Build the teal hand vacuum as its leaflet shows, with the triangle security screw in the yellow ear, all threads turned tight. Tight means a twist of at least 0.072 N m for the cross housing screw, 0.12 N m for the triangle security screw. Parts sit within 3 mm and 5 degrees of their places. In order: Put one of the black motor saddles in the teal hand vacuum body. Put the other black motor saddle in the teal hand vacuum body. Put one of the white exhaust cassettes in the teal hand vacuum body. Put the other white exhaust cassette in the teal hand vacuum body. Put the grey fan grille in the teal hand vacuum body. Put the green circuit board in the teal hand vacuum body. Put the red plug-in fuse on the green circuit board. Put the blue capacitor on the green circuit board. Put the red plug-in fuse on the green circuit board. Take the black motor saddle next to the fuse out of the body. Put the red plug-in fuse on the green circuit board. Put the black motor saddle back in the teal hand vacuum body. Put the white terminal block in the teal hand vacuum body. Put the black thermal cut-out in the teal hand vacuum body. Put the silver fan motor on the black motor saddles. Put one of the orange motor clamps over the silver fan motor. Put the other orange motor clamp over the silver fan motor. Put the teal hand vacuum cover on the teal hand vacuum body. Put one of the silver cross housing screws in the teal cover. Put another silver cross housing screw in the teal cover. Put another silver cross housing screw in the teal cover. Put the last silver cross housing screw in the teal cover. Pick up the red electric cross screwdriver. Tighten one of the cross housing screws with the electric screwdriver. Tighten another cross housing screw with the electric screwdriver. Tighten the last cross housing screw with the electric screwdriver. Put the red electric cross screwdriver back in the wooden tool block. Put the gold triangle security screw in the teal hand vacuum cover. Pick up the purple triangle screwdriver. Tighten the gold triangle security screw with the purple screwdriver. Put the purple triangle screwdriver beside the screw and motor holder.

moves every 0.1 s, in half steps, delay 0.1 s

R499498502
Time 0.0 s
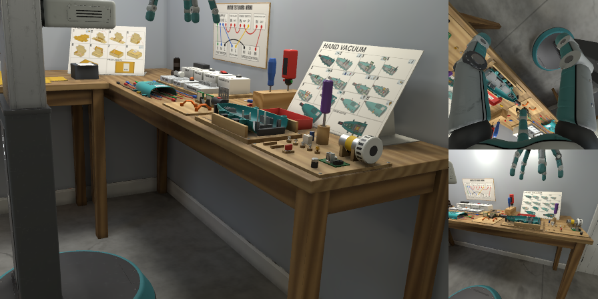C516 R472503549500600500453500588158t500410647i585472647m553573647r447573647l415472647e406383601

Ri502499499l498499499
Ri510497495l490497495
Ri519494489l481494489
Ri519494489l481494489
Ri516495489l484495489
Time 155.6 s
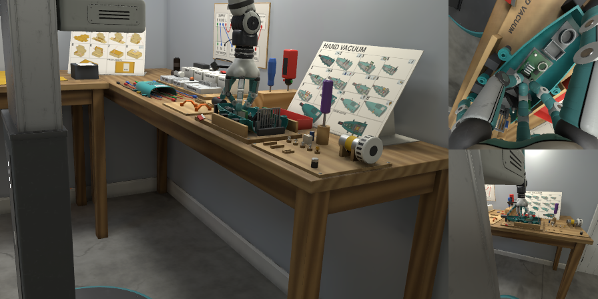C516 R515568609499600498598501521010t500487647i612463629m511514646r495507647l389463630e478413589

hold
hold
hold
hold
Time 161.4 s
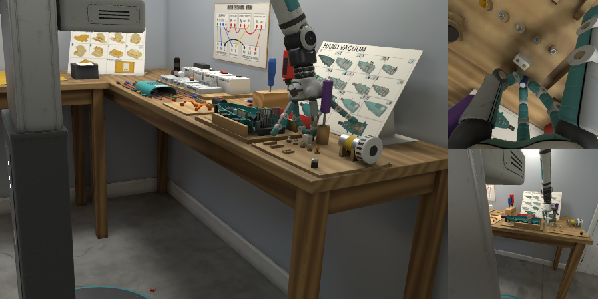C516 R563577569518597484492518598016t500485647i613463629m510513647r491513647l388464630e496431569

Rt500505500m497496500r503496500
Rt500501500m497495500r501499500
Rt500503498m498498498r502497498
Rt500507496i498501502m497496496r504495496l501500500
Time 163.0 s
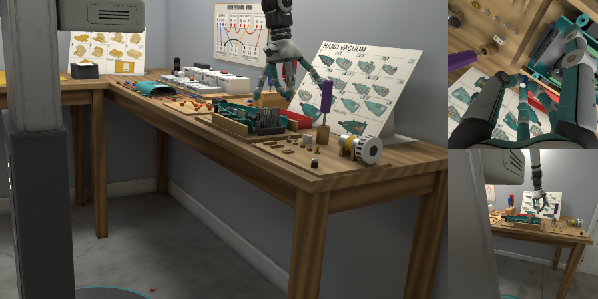C516 R543552591518598488493514599010t500488646i595469642m508511646r492511647l407470643e477407578

R417502581506500501500i497501502l503501501
R418510579506500501500
R423518575506500501500i499500500l502501501
R433526567
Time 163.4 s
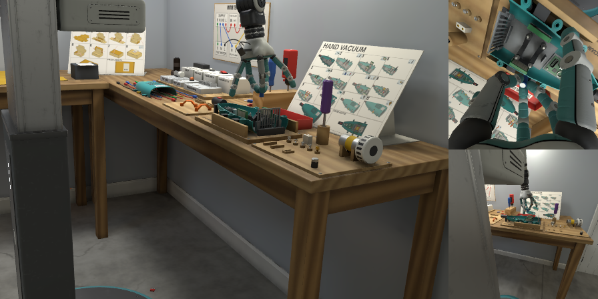C516 R525554608518598491493510599010t500488646i593470644m508511646r492511647l410471645e470404587

R442532556504500500500
R455536543504500500500i498501501
R465540530503500502500
R479538520503500502500
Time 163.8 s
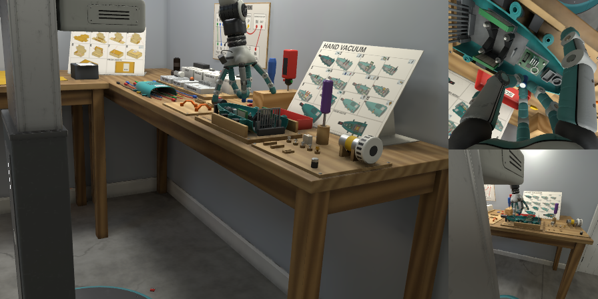C516 R515562619517598493493508599010t500488646i592470644m508511646r492511647l411471645e469409596

R488532509
R494520501
hold
R499500497
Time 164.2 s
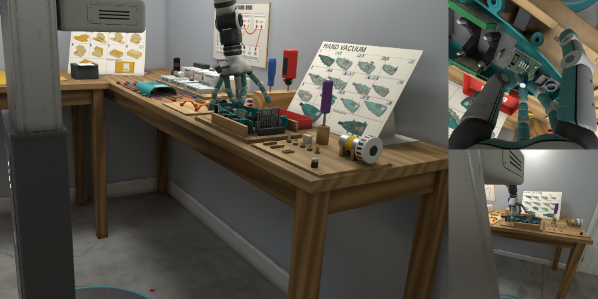C516 R514567621517598494493507599010t500488646i591471645m508511646r492511647l411471645e471412599

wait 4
R502498497
hold
hold
hold
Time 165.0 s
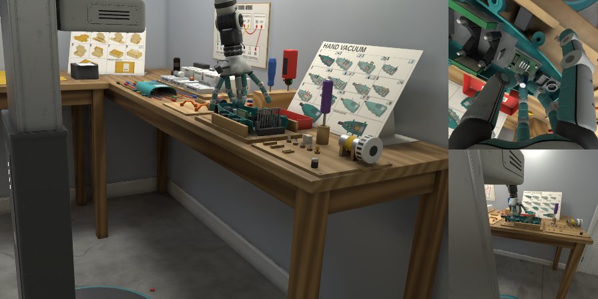C516 R514567621517598494493507599010t500488646i591471645m508511646r492511647l411471645e471412598

R498502496496498500500t500518488i503499498m489487490r510484489l496499498
R495506497492498498500t500531474i504498498m482477478r517475477l494498497
R497506498494498499500t500539462i502499499m478470468r522468466l496499498
R499504497i499500500l501500500
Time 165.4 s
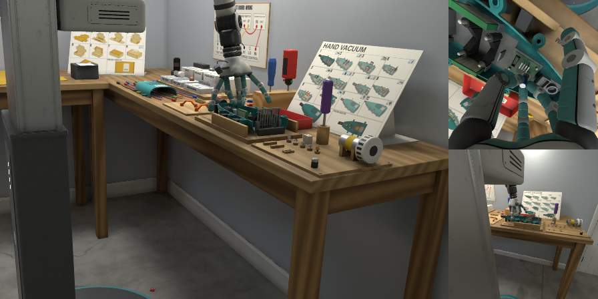C516 R514568620518598490491511599008t500490645i594469643m507510646r492511646l407470643e471413600

R500504496t500537464
R499504497i498501501r522468466l503501501
R498504499t500536465i498501501
R498504499
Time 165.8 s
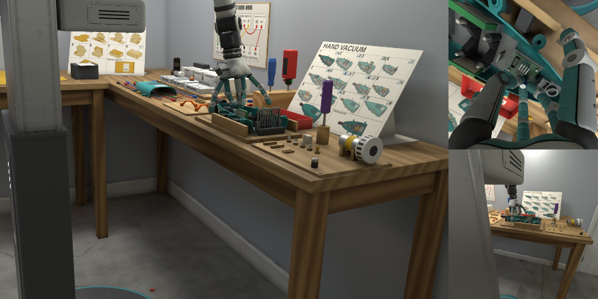C516 R514570620518598490491512599007t500490645i591470644m506510645r492511646l410471644e472414601

R499504497
hold
R499500497
hold
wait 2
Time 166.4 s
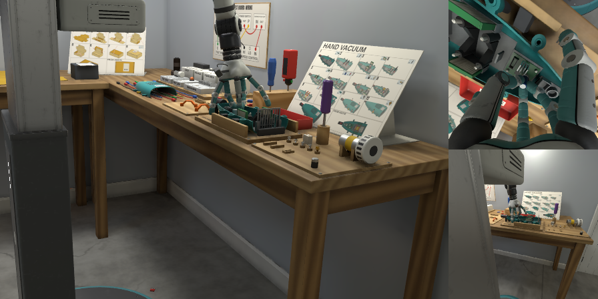C516 R514571620518598490491511599007t500490645i590471645m506510645r492511646l410471644e472415601

Rt500521485m488483486r513481485
Rt500501500m500499500r500499500
Rt500499500m500501500r500501500
Rm500501500
Rt500500499m500500499r500500499
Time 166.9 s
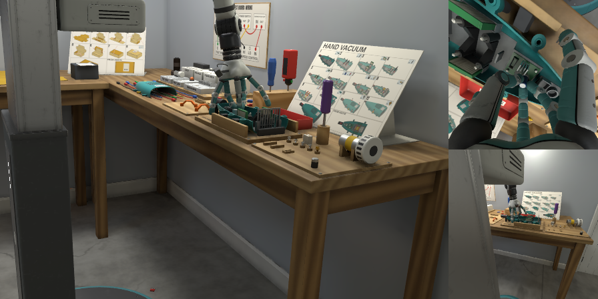C516 R514570620518598490491511599012t500488646i590471645m508512646r491513647l410471644e472415601

Rt500500499m500500499r500500499
Rt500498499m501501499r499501499
Rm501502499
Rr499501499
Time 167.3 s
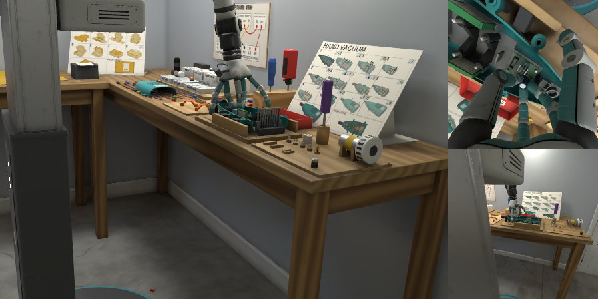C516 R514570620518598490491511599014t500486645i590471645m508513645r491513646l410471644e472415601

Ri503499499m501501500r499501500l497499499
R499494497t500498501i512496493m501501501l489496494
R499484497502500501500t500497502i515495491l487496492
R500480496503500507500i513496492m501501501l487496492
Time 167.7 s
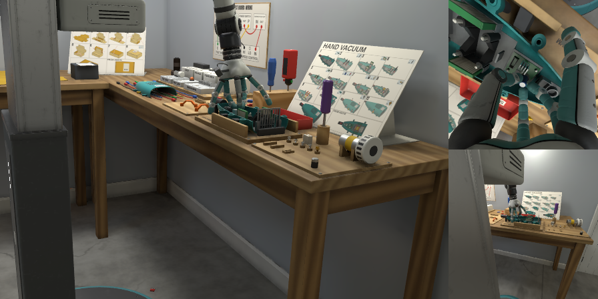C516 R514569620517598491491511599018t500484645i599468640m509514646r490514646l402468640e471414600

R501486494508500514500i512496491l488496491
R500490496511500516500i508497493l491497493
R502492497509500515500t500499500l493498494
R502492497508500514500i504499496
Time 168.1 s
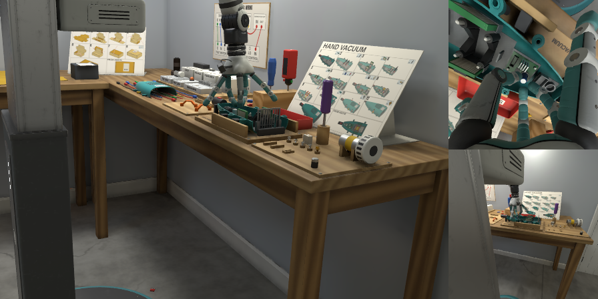C516 R514567620507600497490504599019t500483647i609465633m510515646r490514646l390464632e473412596

R500494496506500513500l497499497
R499494497506500509500i503499498
hold
R499498497i504499496
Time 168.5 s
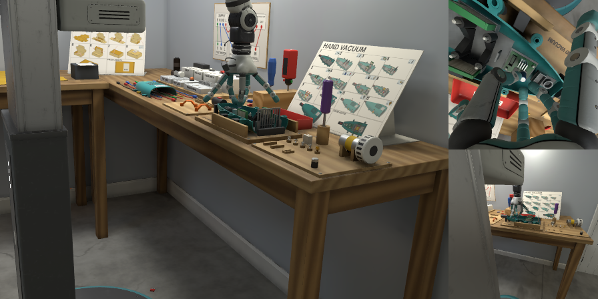C516 R514566620500600501491499600019t500482646i610464632m510515646r490514646l388464629e475412594

Ri503499497
hold
Rt500508500i500500499m496494500r504494500l501500500
Ri499500500
Rm496494500r504494500
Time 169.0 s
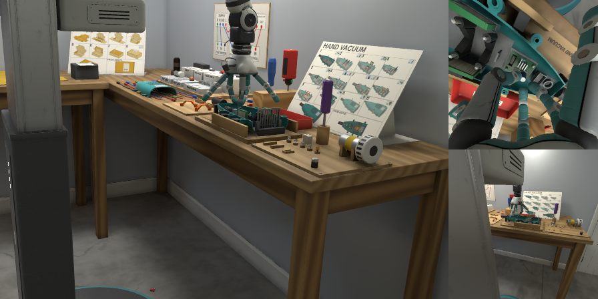C516 R514566620500600501490499600015t500485647i612464629m509513647r491512646l388464629e475412594

Rr502497500
hold
hold
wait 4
R499502497
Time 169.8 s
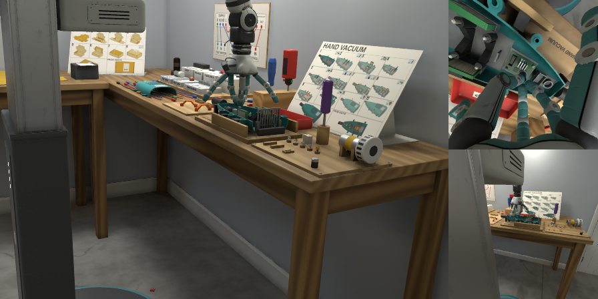C516 R514566620500600501490499600006t500490646i612464629m507509647r493508647l390464630e475412594

R499506497
R499508497
R499506497
R499506497
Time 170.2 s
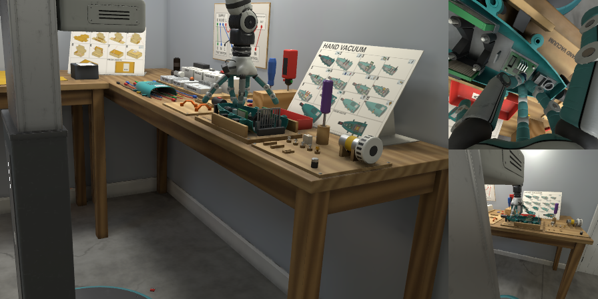C516 R514568620500600501490500600006t500490646i612464629m507509647r493508647l390464630e476414594

R499506497
Rr502500500
Rt500500501r503500500
Rm498499500r504500500
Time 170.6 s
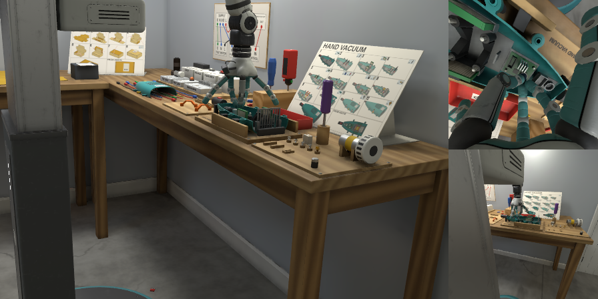C516 R514568620501600501490499600005t500490646i612464629m507508647r493508647l390464630e476414594

Rr504500500
hold
R497508498t500499500m499500499r504500499
R497510498
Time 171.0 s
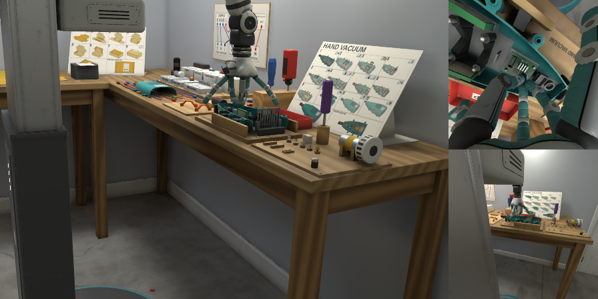C516 R514568620501600501490499600005t500490647i612464629m507508647r494508647l390464630e476414595

R498510496m498500499r500500499
Rt500500499
Rr499501499
Rm496500499
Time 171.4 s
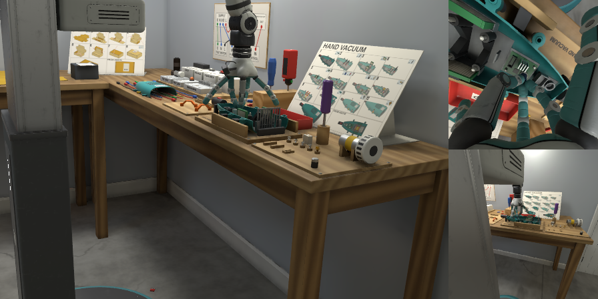C516 R514569620501600501490499600005t500490646i612464629m507508647r494508646l390464630e476414595

Rt500500501m495499499
R496510495t500499502m494499499r501500500
R496512495
R498512496
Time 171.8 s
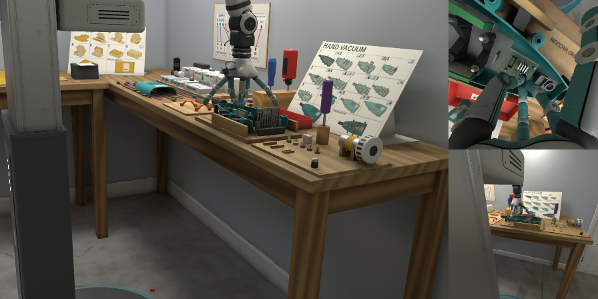C516 R514569620501600501490499600005t500490647i612464629m506509647r493509646l390464630e476415595

Rt500499500m500499499r502499501
R498512496r503498501
Rm500498498r505498501
Rt500499501m498498498r505498500
Rm496498498r505499500
Rm497499499r503499499l499500499
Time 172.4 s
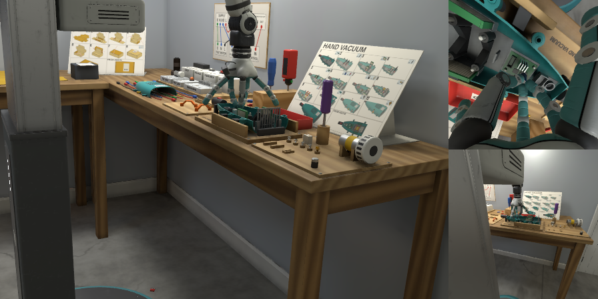C516 R514569621501600501490499600005t500489647i612464629m508508646r494507648l390464630e476415595

R496504495m499500500r501500500l499500500
R496496495t500500499m500501500r499501500l499500500
R496488495t500499499l501500500
R496478495m501501500r499501500l501500501
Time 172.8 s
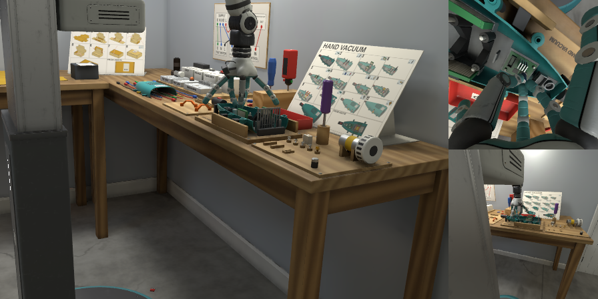C516 R514568620500600501490499600006t500489647i612464629m508508647r494508648l388464630e475414594

R488468500500506500500t500497500m501503500r498504499
R475464506500512500500t500494500i501500500m503506500r496506499l498500499
R455466517500520500500t500491500m504508500r494509499l498500499
R436472524500528500500t500492500m504507500
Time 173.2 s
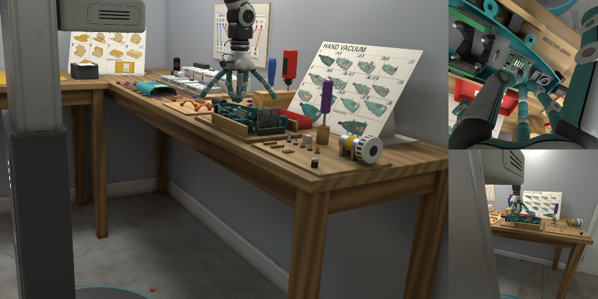C516 R510562621501600500497500600014t500485646i613463629m510512646r491511647l389464630e470407594

R417476531499538502500
R404476537499546502500
R398478540500554500500
R392480542502560501500
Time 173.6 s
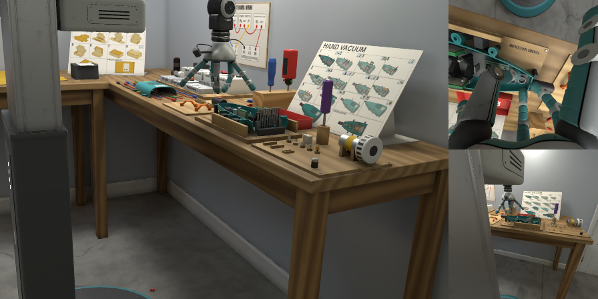C516 R492556629501600499527500596028t500478646i613464629m513517647r487517647l387464629e457401598

R392482542502564501500
R392484542502566501500
R391486543502570501500
R391486543502572501500
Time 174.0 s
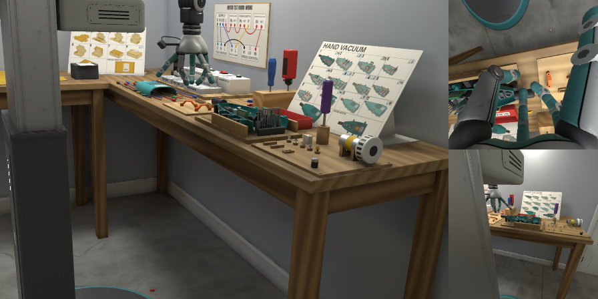C516 R468553639501600500569499572028t500478646i613464629m513518647r487518647l387464629e443397603

R391488543501570503500
R389490542501570503500
R391492543502568501500
R391492543502566501500
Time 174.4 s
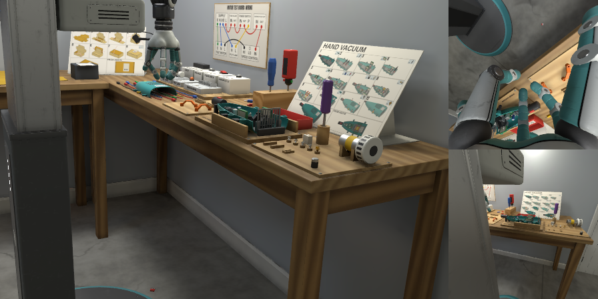C516 R444551649501600499596499527028t500478646i613464629m513518647r487518647l387464629e430396607

R392494542502564501500
R397498542501558503500
R406500538501550503500
R415504535502542501500
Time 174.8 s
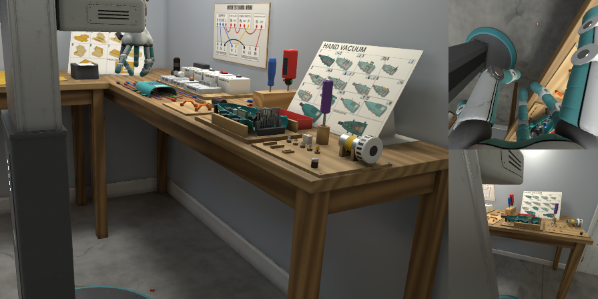C516 R421550658501600499598499483028t500478646i613464629m513518647r487518647l387464629e418398611

R428506529502532501500
R440508524501526503500
R455514517501520503500
R470516510502512501500
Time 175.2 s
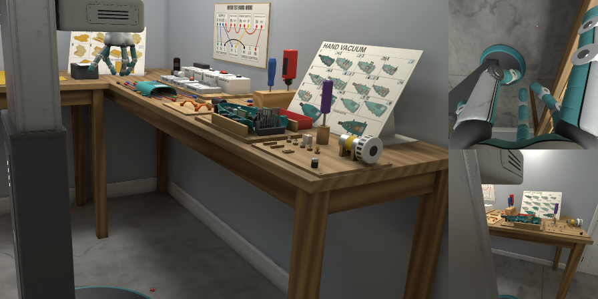C516 R406552665500600499592499460028t500478646i613464629m513518647r487518647l387464629e410401615

R486510503502506501500
hold
R501500498500500500500
hold
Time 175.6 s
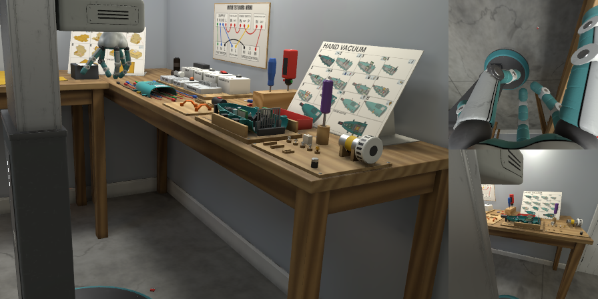C516 R403554666500600500590500456028t500478646i613464629m513518647r487518647l387464629e409402616

hold
hold
R499502497
R499508497e499512502
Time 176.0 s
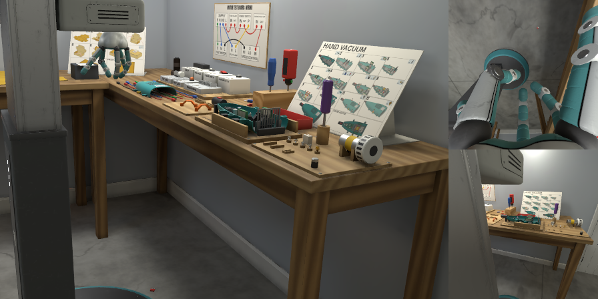C516 R403554666500600499590500456028t500478646i613464629m513518647r487518647l387464629e409403616

R501516498e500520500
R501522498e500528500
R501528498e500532500
R499536497e499540502
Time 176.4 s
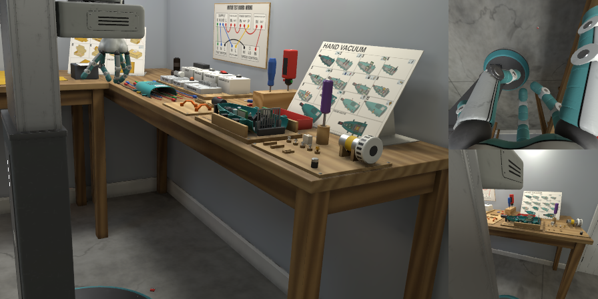C516 R404560666500600499590500456028t500478646i613464629m513518647r487518647l387464629e409408616

R499542497e498544503
R501546498e499548506
R501550498e499550509
R501544498e500546504
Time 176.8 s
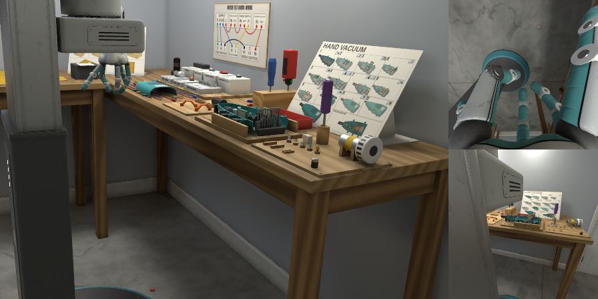C516 R404570666500600499590499456028t500478646i613464629m513518647r487518647l387464629e409418617

R501540498e499542502
R499538497e499542502
R499538497e499542502
R501536498e500540500
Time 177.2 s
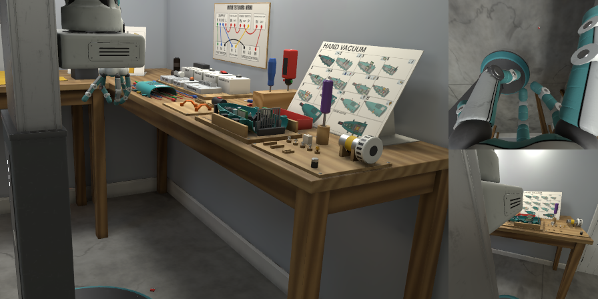C516 R403579666500600499590500456028t500478646i613464629m513518647r487518647l387464629e409427617

R501538498e500542500
R501540498e499544502
R499540497e499542502
R499536497e500540500
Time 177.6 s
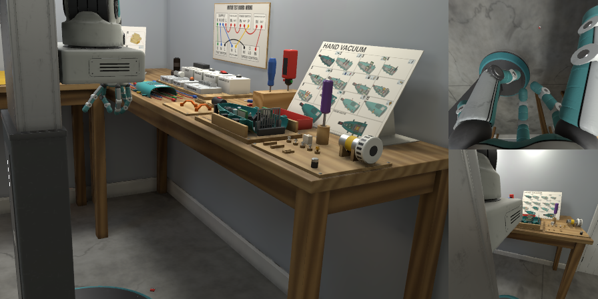C516 R404588666500600499590500456028t500478646i613464629m513518647r487518647l387464629e409436617

R499540497e499542502
R501540498e499544502
R501542498e499544502
R501540498e499544502
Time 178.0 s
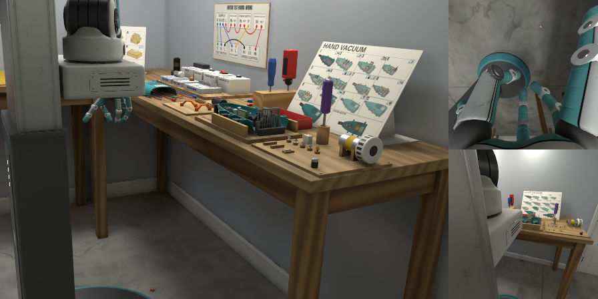C516 R404597666500600499590500456028t500478646i613464629m513518647r487518647l387464629e409445617

R501538498e500542500
R500540500e499544502
R499540497e499544502
R499540497e499544502
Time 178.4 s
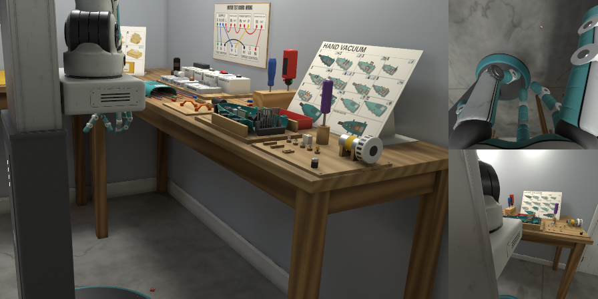C516 R404607666500600499590500456028t500478646i613464629m513518647r487518647l387464629e409454617

R501538498e499542502
R500538500e499542502
R500540500e499542502
R499542497e499544502
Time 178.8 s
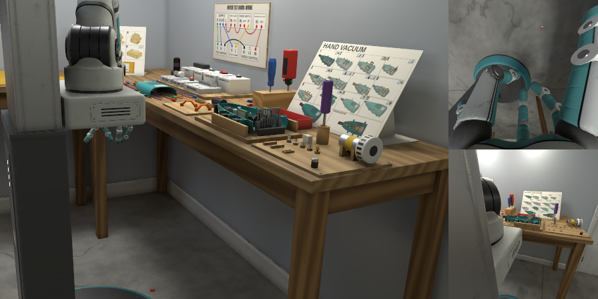C516 R404616666500600499590500456028t500478646i613464629m513518647r487518647l387464629e409463617

R501540498e499544502
R501540498e499542502
R501536498e500540500
R499538497e499542502
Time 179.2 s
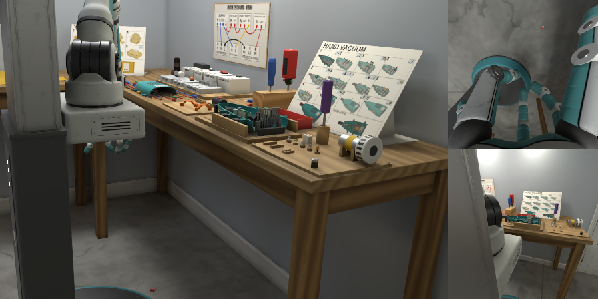C516 R404625666500600499590500456028t500478646i613464629m513518647r487518647l387464629e409472617

R499538497e499542502
R501538498e499542502
R500538500e500542500
R500540500e499544502
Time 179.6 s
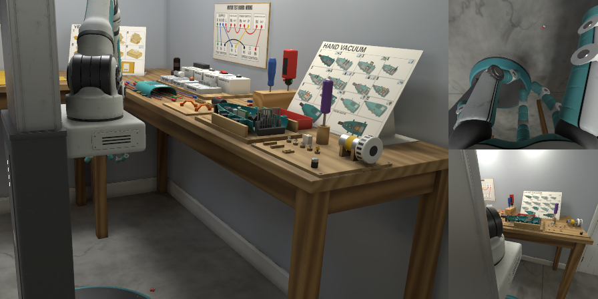C516 R404633666500600499590500456028t500478646i613464629m513518647r487518647l387464629e409481617

R501540498e499544502
R501540498e499542502
R499536497e500540500
R498530499e500536496
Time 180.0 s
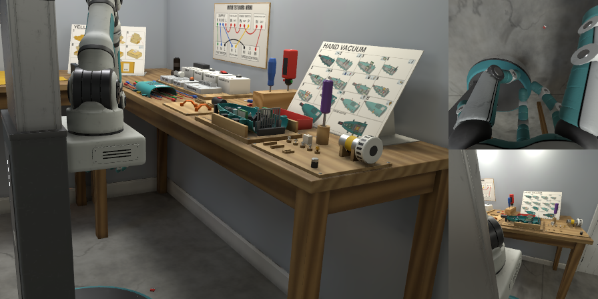C516 R404642666500600499590500456028t500478646i613464629m513518647r487518647l387464629e409490617

R500522500e501530494
R501516498e499522497
R501510498e499512502
hold
